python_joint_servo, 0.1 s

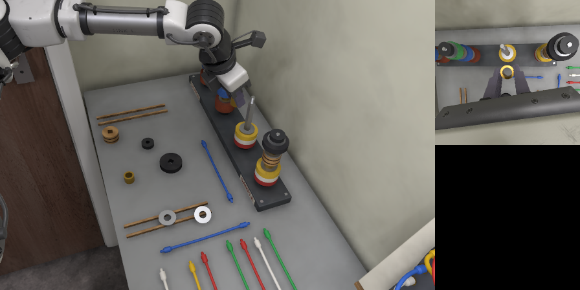R joints -52 103 83 106 -89 -73 143, 805 -49 1018, 40 -14 -91, -33 -94 0, 23. Torso joints 631. Base. Camera 250 -369 1555, 57 36 -74, 61 -79 8
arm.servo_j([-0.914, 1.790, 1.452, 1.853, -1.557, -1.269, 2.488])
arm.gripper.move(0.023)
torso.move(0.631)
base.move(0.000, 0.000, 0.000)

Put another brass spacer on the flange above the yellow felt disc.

arm.servo_j([-0.865, 1.799, 1.454, 1.773, -1.569, -1.276, 2.519])
arm.gripper.move(0.016)
torso.move(0.630)
